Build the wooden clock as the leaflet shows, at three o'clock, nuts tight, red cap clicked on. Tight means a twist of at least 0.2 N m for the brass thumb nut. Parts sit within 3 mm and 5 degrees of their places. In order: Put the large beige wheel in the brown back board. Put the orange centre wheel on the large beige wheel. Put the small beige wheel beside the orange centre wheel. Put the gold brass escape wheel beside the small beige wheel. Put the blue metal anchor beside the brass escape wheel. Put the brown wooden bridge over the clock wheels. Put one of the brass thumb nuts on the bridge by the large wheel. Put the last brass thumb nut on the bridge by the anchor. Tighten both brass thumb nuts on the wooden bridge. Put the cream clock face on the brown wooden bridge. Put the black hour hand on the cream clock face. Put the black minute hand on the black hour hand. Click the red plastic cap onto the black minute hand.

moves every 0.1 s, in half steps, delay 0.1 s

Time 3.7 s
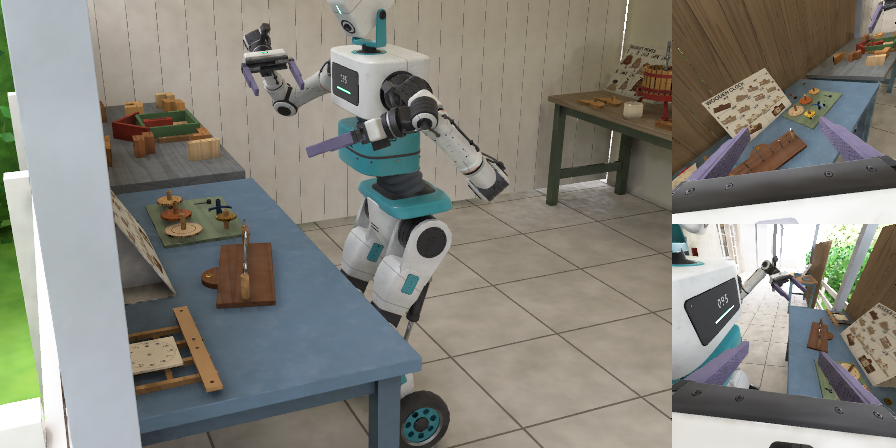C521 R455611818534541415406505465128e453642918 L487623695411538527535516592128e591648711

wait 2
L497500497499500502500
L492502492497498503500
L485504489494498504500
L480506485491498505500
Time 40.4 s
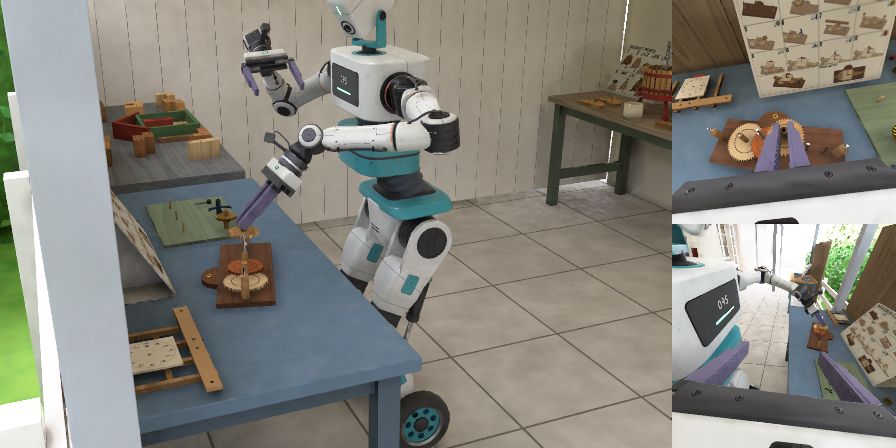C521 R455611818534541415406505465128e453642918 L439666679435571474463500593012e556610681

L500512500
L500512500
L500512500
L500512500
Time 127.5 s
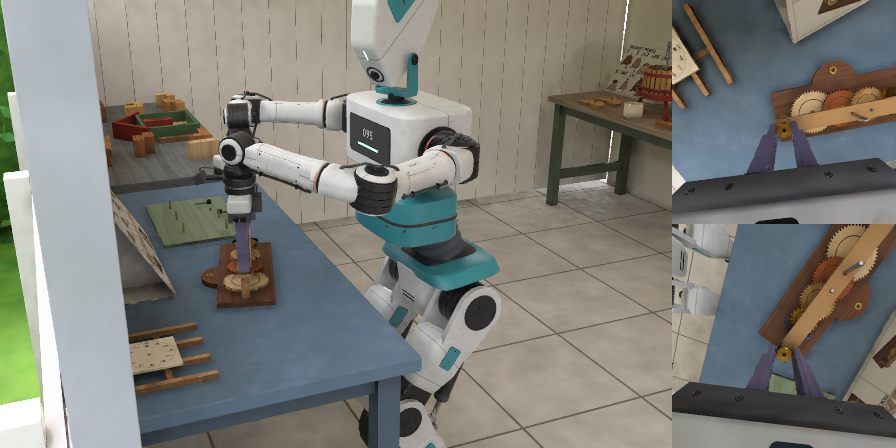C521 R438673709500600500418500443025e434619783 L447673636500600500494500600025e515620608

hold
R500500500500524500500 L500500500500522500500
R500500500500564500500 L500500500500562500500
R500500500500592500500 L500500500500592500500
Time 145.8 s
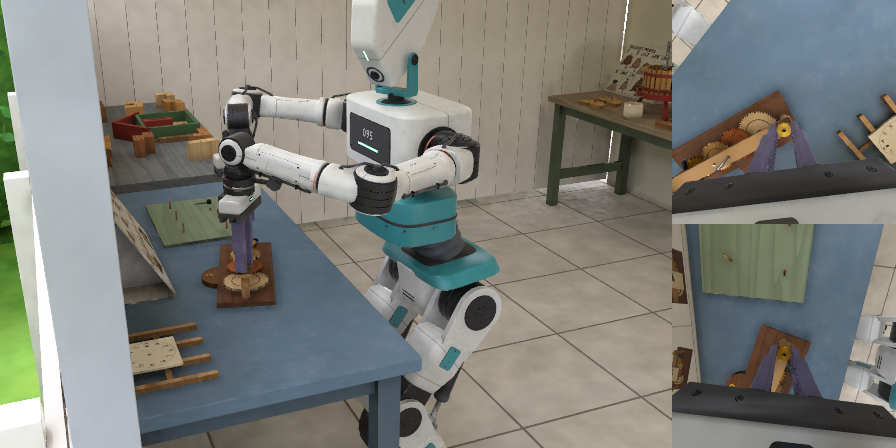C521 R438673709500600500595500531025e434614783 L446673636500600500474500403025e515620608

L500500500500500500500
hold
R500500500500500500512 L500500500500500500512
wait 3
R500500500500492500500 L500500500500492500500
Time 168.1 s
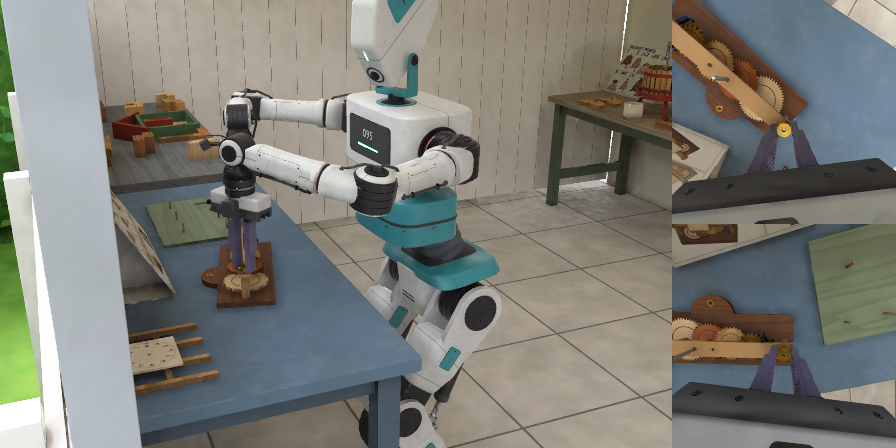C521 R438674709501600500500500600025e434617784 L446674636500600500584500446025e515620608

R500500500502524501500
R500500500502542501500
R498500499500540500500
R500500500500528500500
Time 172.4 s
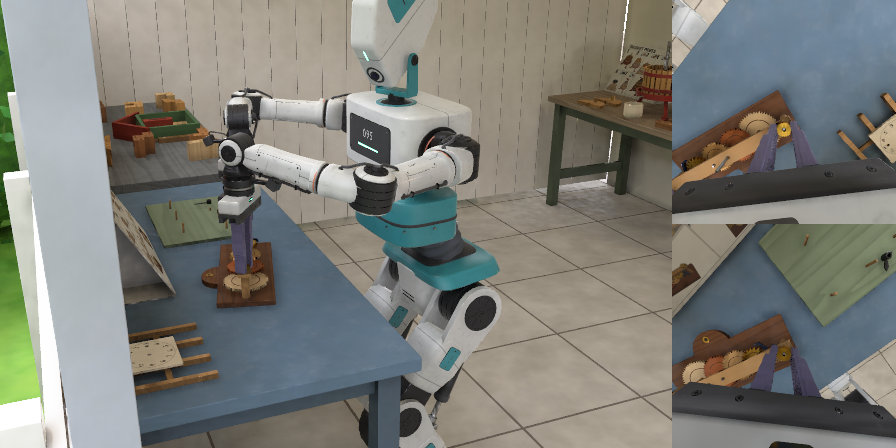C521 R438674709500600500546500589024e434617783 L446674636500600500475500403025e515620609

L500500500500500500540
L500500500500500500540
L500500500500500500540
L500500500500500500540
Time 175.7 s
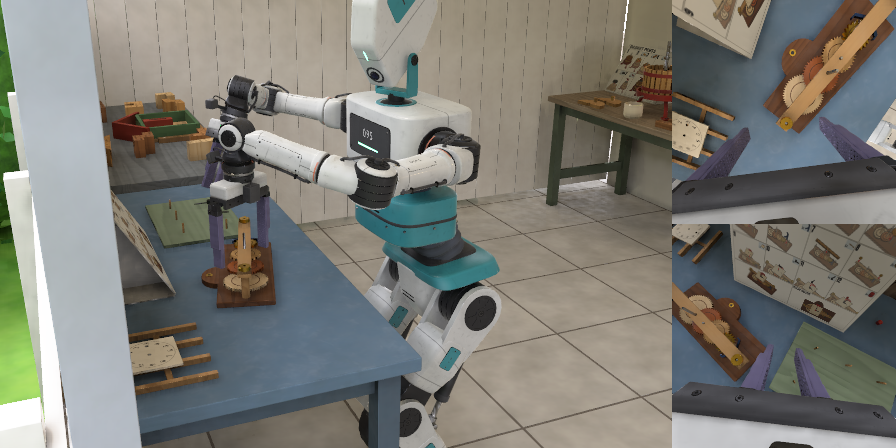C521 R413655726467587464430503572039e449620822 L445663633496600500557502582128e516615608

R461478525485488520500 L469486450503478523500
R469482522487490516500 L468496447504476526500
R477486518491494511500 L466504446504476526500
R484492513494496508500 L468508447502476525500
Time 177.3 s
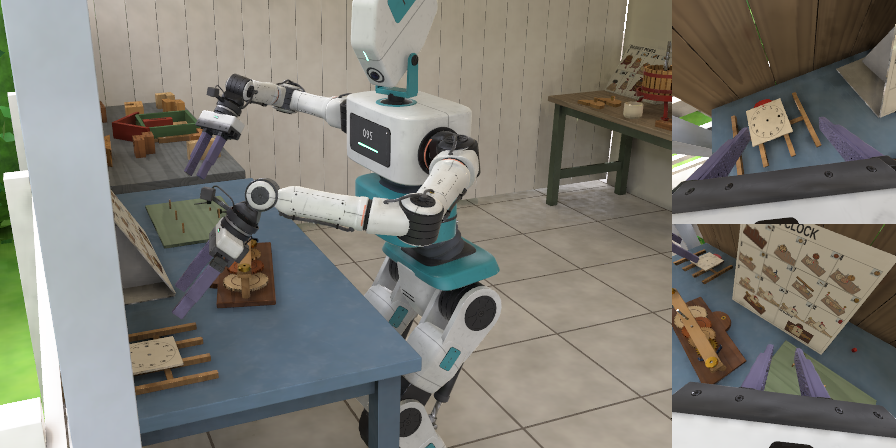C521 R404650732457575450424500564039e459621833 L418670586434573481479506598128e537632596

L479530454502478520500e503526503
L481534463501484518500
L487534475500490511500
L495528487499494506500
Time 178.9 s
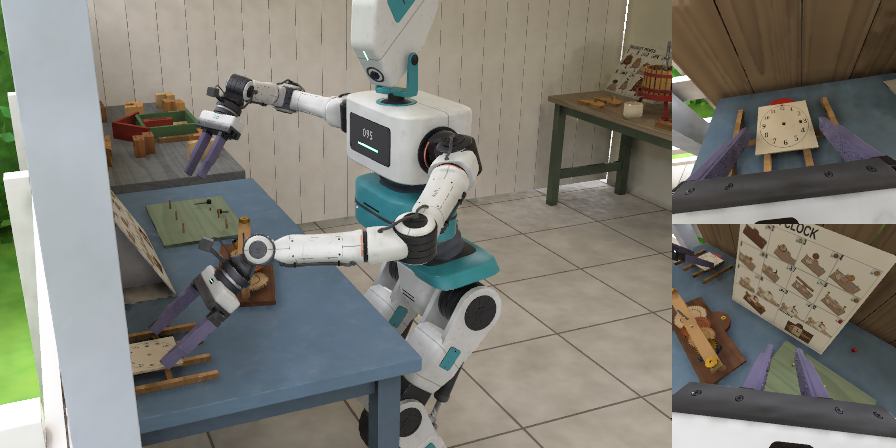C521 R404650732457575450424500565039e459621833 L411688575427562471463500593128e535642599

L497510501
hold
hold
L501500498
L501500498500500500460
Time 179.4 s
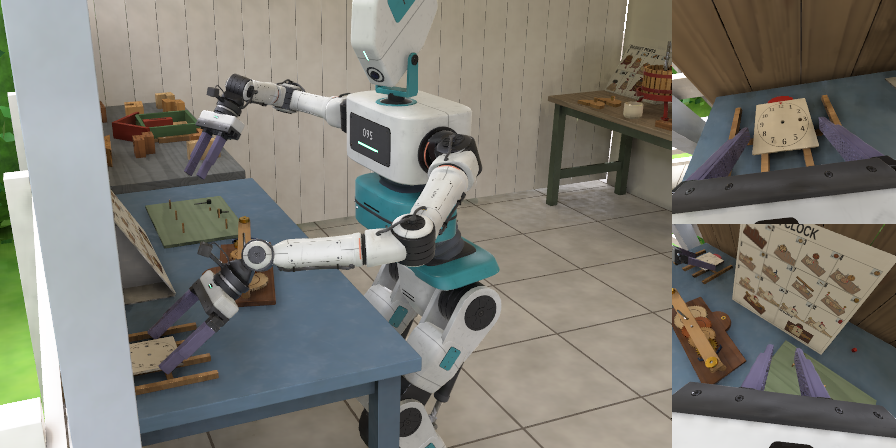C521 R404650732457575450424500564039e459621833 L410690575427562471463500593128e534642599

L500500500500500500460
L500500500500500500460
hold
L500500500500500500460
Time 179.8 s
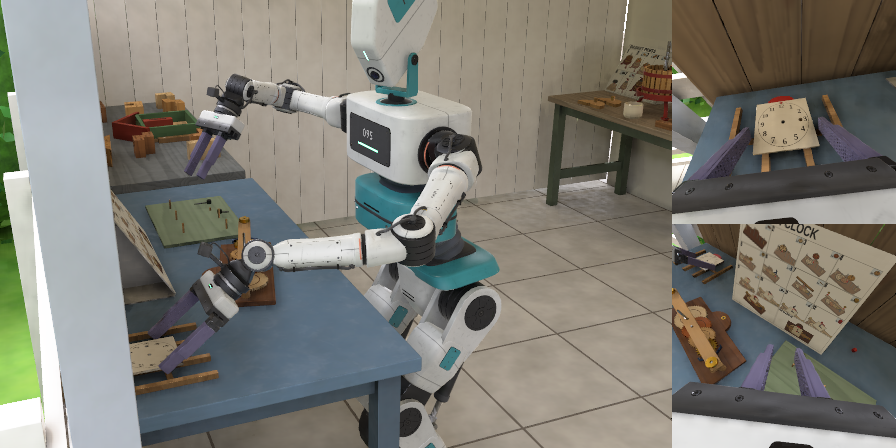C521 R404650732458575450424500564039e459621833 L410690575427562471463500593110e535642599

L500500500500500500490
L500498500500500500490
L500484500500500500490
L500466504
L508456523
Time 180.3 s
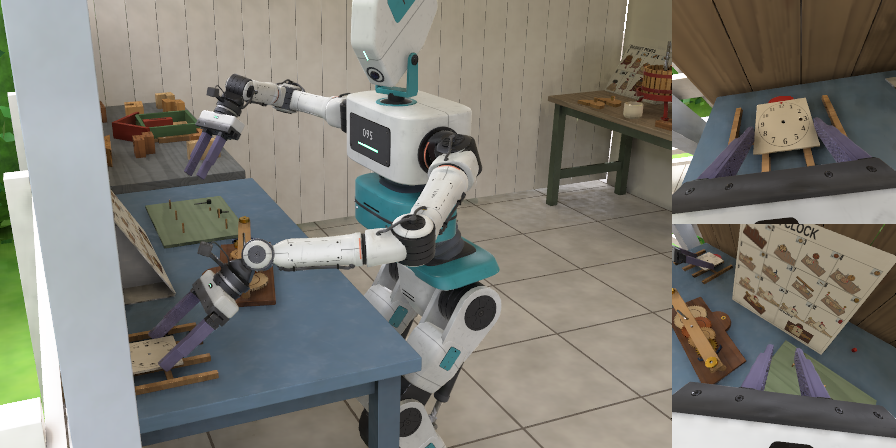C521 R404650732458575450424500564039e459621833 L410687575427562471463500593109e535641599

L516456544500502500500
L524460560500506500500
L528464571500508500500
L531468581500508500500
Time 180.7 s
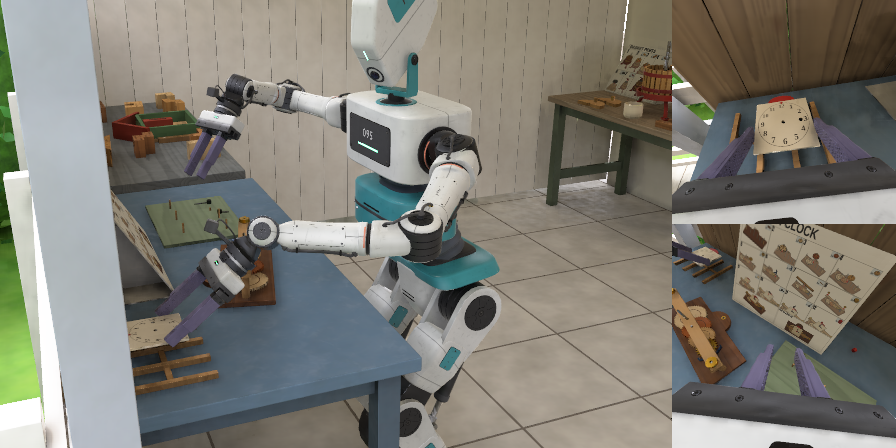C521 R404650732458575450424500564039e459621833 L415678585426562473466500594109e540639596

L532470588501508498500e517484490
L535472591501506498500
L537472596500508500500
L537472596502508501500
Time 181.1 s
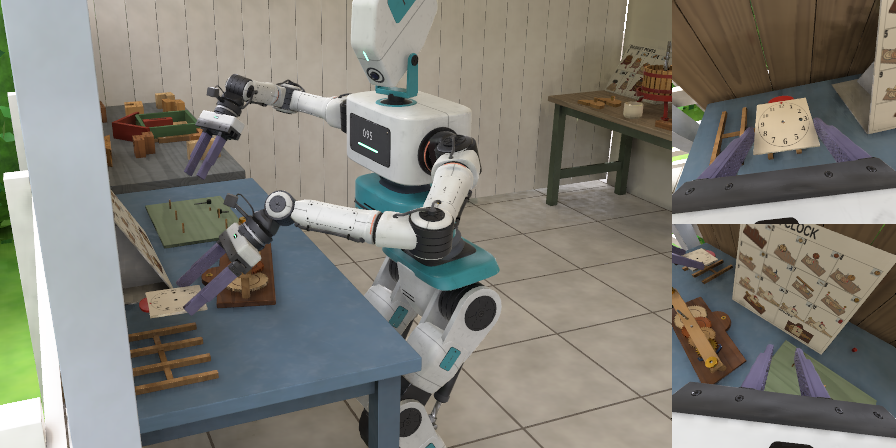C521 R404650732458575450424500564039e459621833 L421672602425562476470501595109e543637595

L537472596503508499500
L536472598501508498500
L536472598500508500500
L536472598500510500500
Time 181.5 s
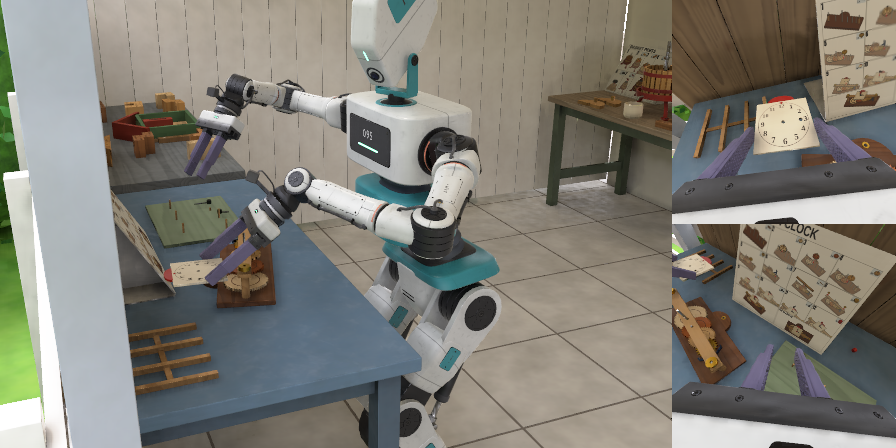C521 R404650732458575450424500564039e459621833 L430665626424562481476500597109e541636595

L537472596501510498500e467488512
L535472596501508498500e460484513
L533476595500508500500e453488519
L533482590500508500500e452490521
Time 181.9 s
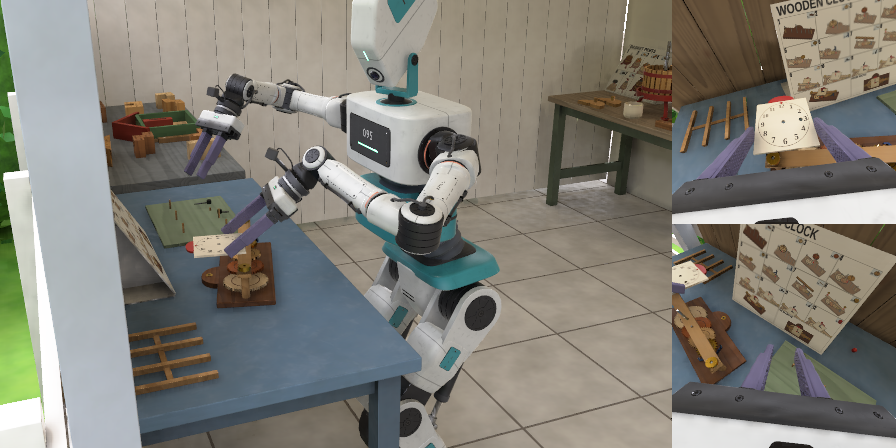C521 R404650732457575450424500564039e459621833 L437660644423562486482500598109e536634597

L532486583500506500500e451494523
L529498574500506500500
L523510562500506500500
L515520541
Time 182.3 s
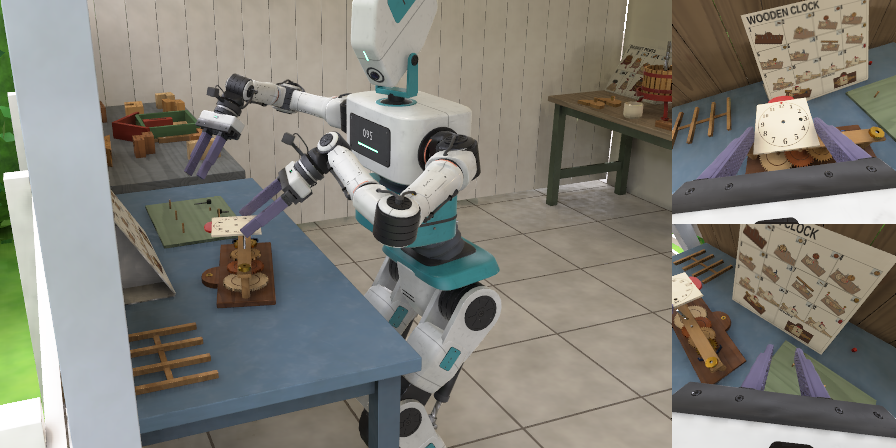C521 R404650732457575450424500565039e459621833 L445657664422562490487500599109e523634603

L508526521501502498500
L503518508
L501506503
hold
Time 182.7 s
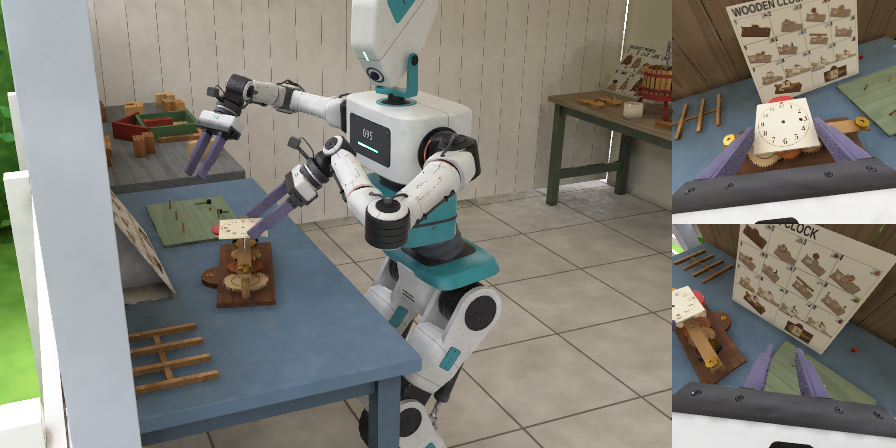C521 R404650732458575450424500564039e459621833 L446661668422562491488500599109e522636605

hold
hold
L500504500
L500508500
L500510500
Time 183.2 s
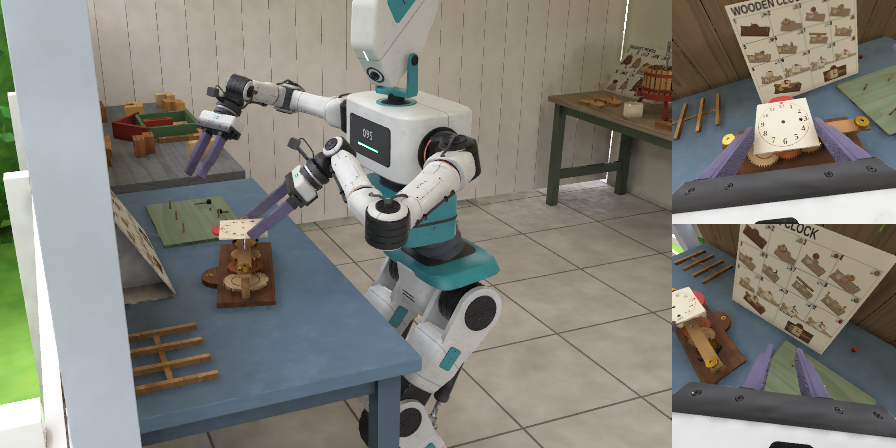C521 R404650732458575450424500564039e459621833 L446662668422562491488500599109e522636605

L500510500
L500510500
L500512500
L500512500
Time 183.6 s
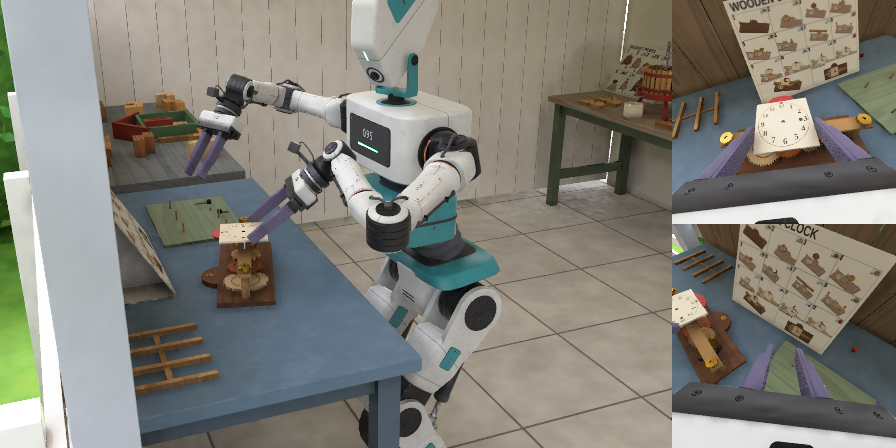C521 R404650732458575450424500565039e459621833 L446665668422562491488500599109e523638605

L500512500
L500510500
L500510500
L500512500
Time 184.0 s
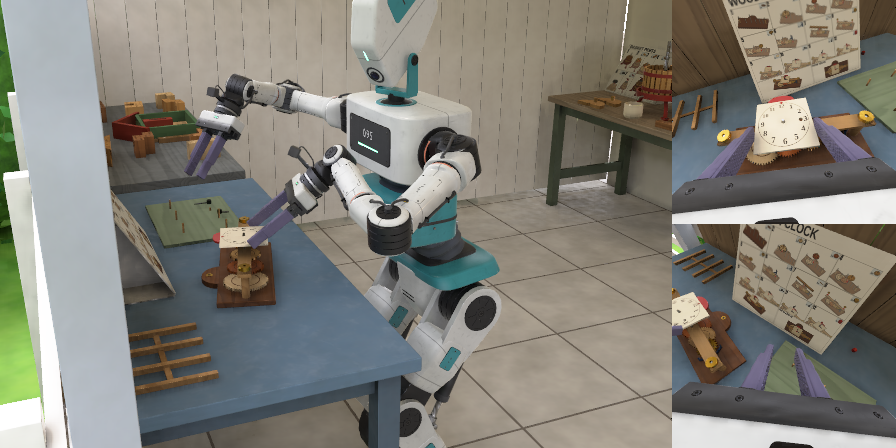C521 R404650732458575450424500565039e459621833 L446667668422562491488500599109e523639605

L500512500
L500510500
L500510500
L500512500
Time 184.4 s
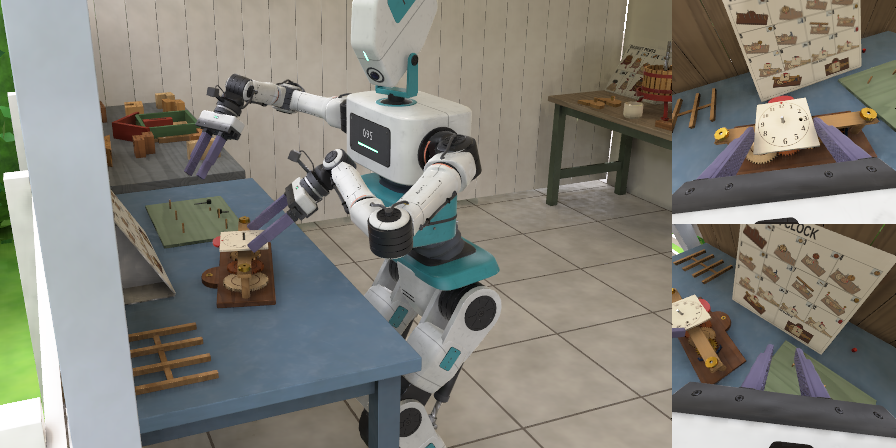C521 R404650732458575450424500564039e459621833 L446669668422562491488500599109e524640605

L500512500
L500512500
L502512501
L502510501
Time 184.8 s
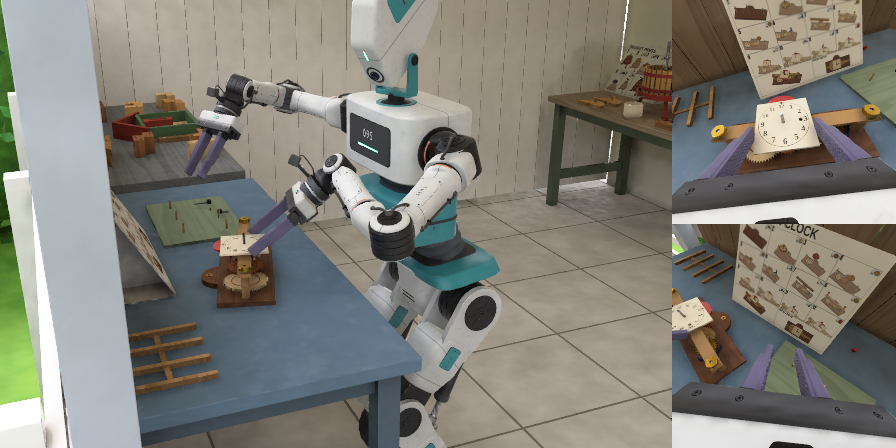C521 R404650732458575450424500564039e459621833 L446672668422562491488500599109e525642605

L500508500
hold
L500502500
hold
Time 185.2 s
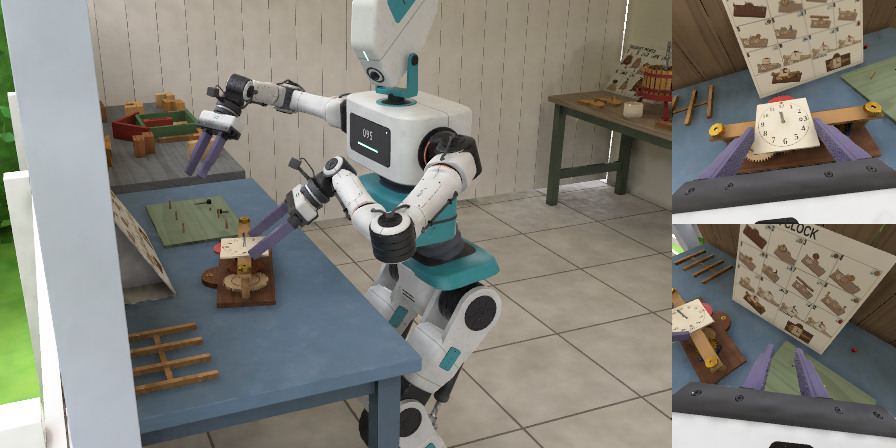C521 R404650732457575450424500564039e459621833 L446673668422562491488500599109e525643605

hold
R502508510500508500495 L500502500500500500518
R502514520500518500500 L500498500
R504520530501526498500 L500486500
R506526537501532498500 L500470496
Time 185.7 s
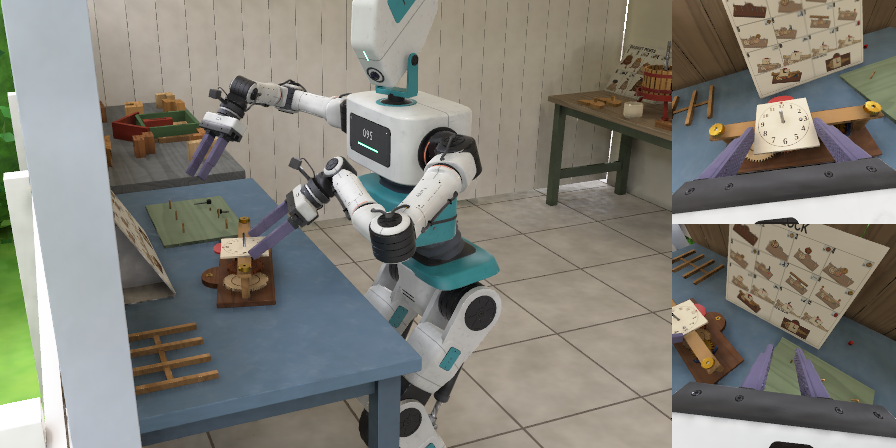C521 R404653736452575455432500573034e461621835 L446672668422562491488500599109e525643605

R506528542501534498500 L508460477501502498500e517466481
R507528544501536498500 L516458452500502496500
R508528543501538498500 L522462433501500494500
R508528543501536498500 L525470426501500494500
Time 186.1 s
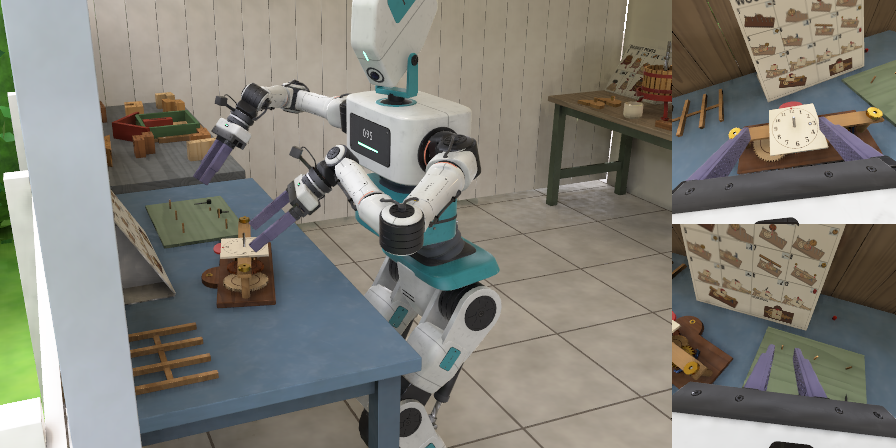C521 R406659745443576470454501589034e464622837 L450664659424564491489500599127e533635598

R509528545501536498500 L526474420501502494500
R509528545501538498500 L527474416501502494500
R509528545501538498500 L529476412501502492500
R510528543501536498500 L530478410501502492500
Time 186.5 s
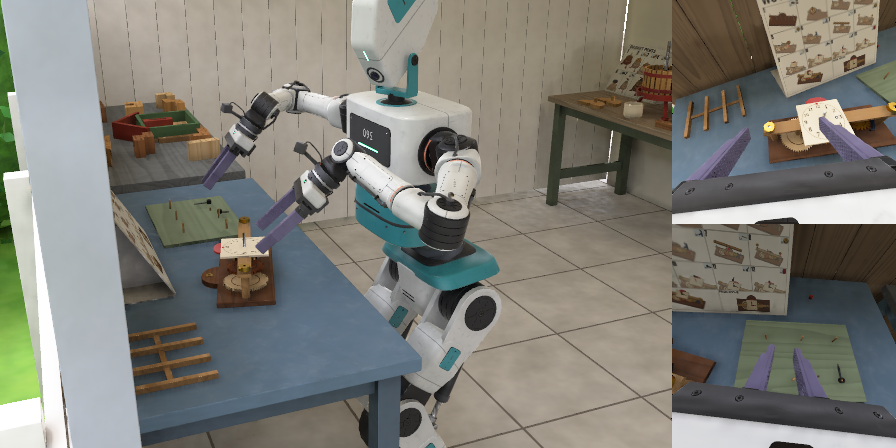C521 R407665755437577486480501598034e464623838 L456658641427568493491500600127e554630591

R511530546502536496500 L530478410501502492500e593472490
R511530546502536496500 L529480412501500494500e581474498
R510530543503536499500 L527480416501500494500
R510530542503536499500 L526482420499502493500
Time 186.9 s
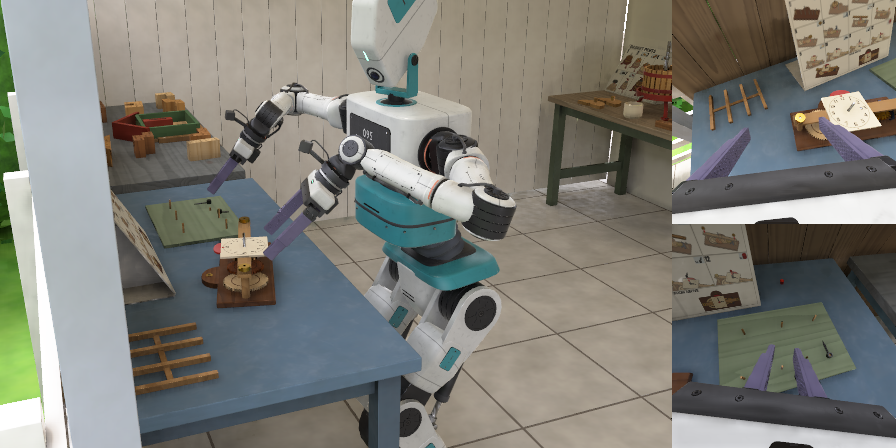C521 R410672765437578504508501600034e463624837 L462653622431572495492500600127e572625590

R511530535501530498500 L522484429501502494500
R509530530501526498500 L518488443501500494500
R506528522501518498500e493498497 L514490456
R504524515501512498500 L512494468499500497500
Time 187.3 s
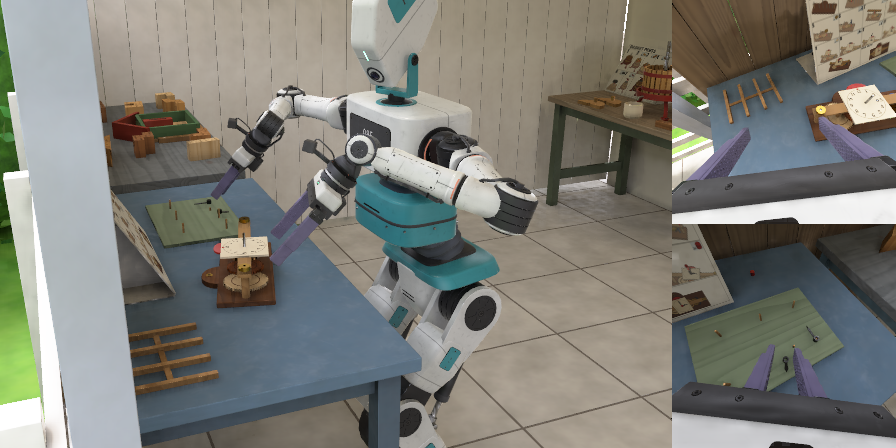C521 R411678772440578516527500596034e462625835 L466651609434575496493500600127e580623591

R503512508500506500500 L505498483
L502500496
L500500500
R500500500
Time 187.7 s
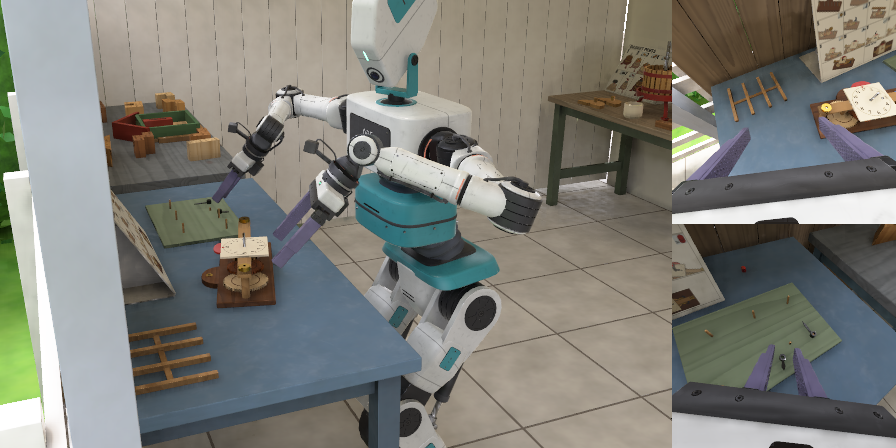C521 R412680773441578518529500596034e461625835 L467650607434575495493500600127e581623592

R497502501
R495514502500502500500
R495526502
R493532501500504500500
R492532503
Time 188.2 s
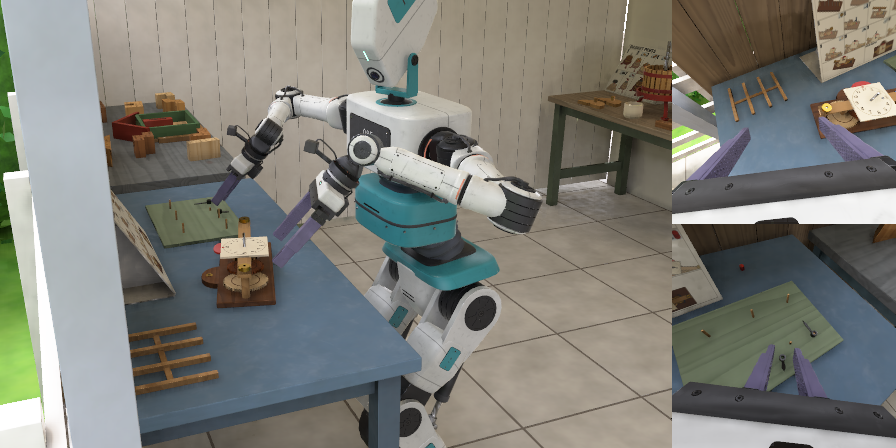C521 R411683773441578519530500595034e461625835 L467650607434575495493500600127e581623592

R494526504500502500500
R497520503
R498510499
R498504499
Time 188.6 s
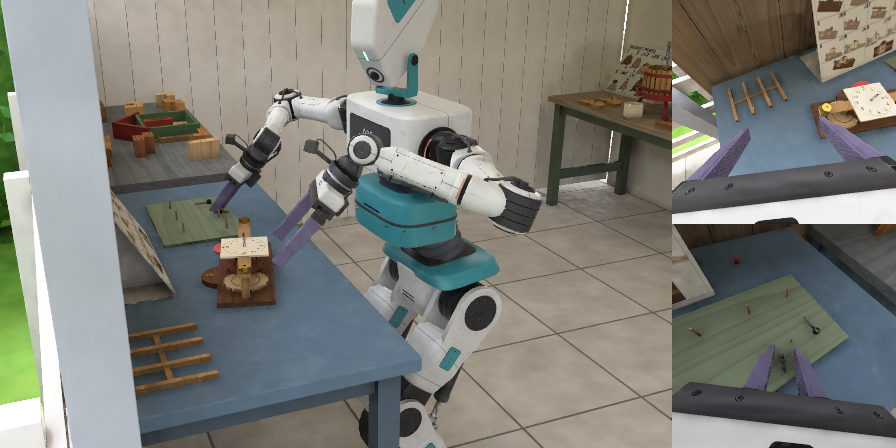C521 R410689774441578520532500595034e460627834 L467650607434575495493500600127e581623592

R500500500
hold
R500500500500500500465
hold
R500500500
hold
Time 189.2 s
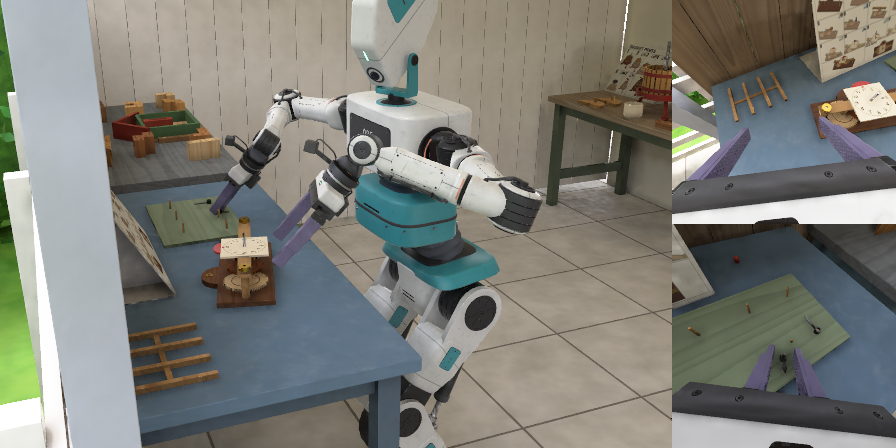C521 R410689774441578520532500595034e460627834 L467650607434575495493500600127e581623592

hold
hold
R500496500
R500484500
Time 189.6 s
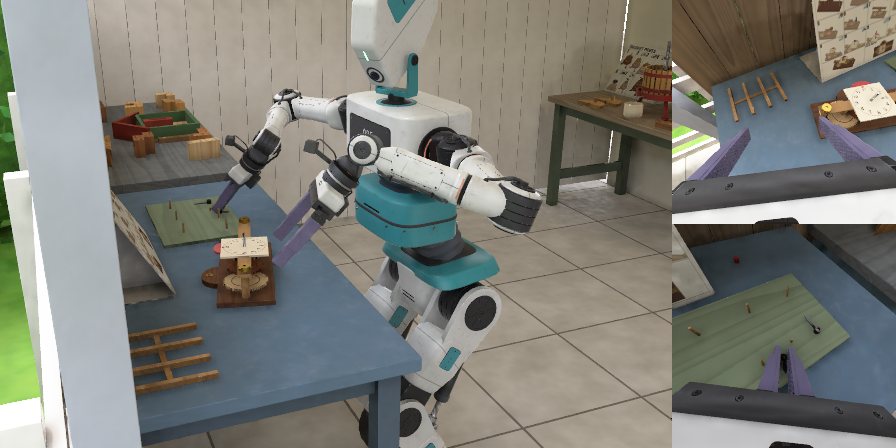C521 R410689774441578520532500595012e460627834 L467650607434575495493500600127e581623592

R500466500
R501444494500498500500
R503430488502496501500
R508424466502486501500
